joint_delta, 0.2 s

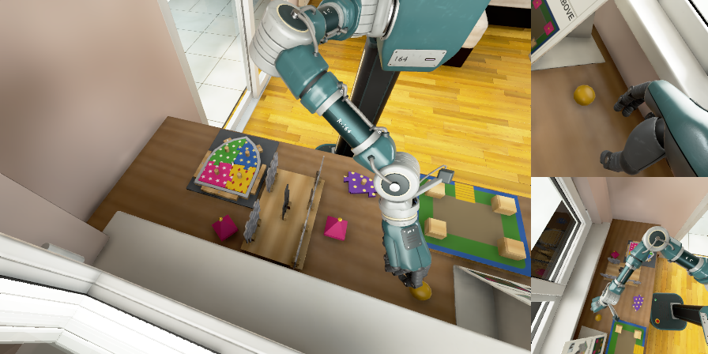R joints 108 33 -125 93 76 -35 48, 628 -57 97, -1 1 -100, 91 42 0, 58, tips 15 10 124, 24 83 126, 6 84 125, -10 40 66, -21 39 60. Torso joints 562. Base. Camera 802 -299 669, -53 -11 -84, -12 99 -5

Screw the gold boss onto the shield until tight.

R456415516435434469621499t500500500i500500500m500500500r500500500l500500500 B500500500
